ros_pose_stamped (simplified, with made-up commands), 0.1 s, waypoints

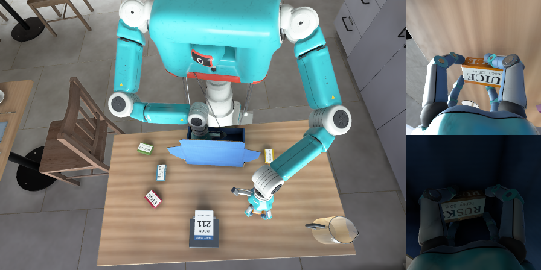R 377 -8 24, 27 3 -96, 75 -64 19, 63, tips 0 -41 123, 36 0 122, 0 36 122, -43 0 122. L 575 237 50, 26 1 -97, -68 -70 -19, 49, tips 0 33 122, 29 0 122, 0 -29 122, -35 0 122. Base. Camera 696 135 918, -40 -16 -90, -19 98 -9
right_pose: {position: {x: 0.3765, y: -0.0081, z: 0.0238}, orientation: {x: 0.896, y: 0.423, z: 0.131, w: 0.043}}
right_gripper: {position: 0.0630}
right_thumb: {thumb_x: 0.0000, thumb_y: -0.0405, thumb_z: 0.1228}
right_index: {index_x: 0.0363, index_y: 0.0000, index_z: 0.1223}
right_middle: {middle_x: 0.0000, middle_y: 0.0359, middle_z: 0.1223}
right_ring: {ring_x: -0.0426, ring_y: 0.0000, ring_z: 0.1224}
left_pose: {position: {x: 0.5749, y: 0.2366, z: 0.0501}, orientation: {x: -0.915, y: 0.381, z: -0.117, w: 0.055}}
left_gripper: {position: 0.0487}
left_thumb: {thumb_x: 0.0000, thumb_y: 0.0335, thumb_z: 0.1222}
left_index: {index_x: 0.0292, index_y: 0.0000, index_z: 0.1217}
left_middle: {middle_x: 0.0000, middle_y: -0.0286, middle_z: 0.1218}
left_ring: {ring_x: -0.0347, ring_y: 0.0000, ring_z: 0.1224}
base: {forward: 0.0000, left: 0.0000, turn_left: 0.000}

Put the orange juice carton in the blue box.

right_pose: {position: {x: 0.3757, y: -0.0081, z: 0.0235}, orientation: {x: 0.894, y: 0.426, z: 0.133, w: 0.035}}
right_gripper: {position: 0.0743}
right_thumb: {thumb_x: 0.0000, thumb_y: -0.0455, thumb_z: 0.1228}
right_index: {index_x: 0.0433, index_y: 0.0000, index_z: 0.1223}
right_middle: {middle_x: 0.0000, middle_y: 0.0439, middle_z: 0.1223}
right_ring: {ring_x: -0.0476, ring_y: 0.0000, ring_z: 0.1224}
left_pose: {position: {x: 0.5746, y: 0.2365, z: 0.0507}, orientation: {x: -0.915, y: 0.381, z: -0.117, w: 0.055}}
left_gripper: {position: 0.0346}
left_thumb: {thumb_x: 0.0000, thumb_y: 0.0178, thumb_z: 0.1164}
left_index: {index_x: 0.0172, index_y: 0.0050, index_z: 0.1177}
left_middle: {middle_x: -0.0040, middle_y: -0.0186, middle_z: 0.1188}
left_ring: {ring_x: -0.0107, ring_y: 0.0040, ring_z: 0.1135}
base: {forward: -0.0006, left: 0.0000, turn_left: 0.000}
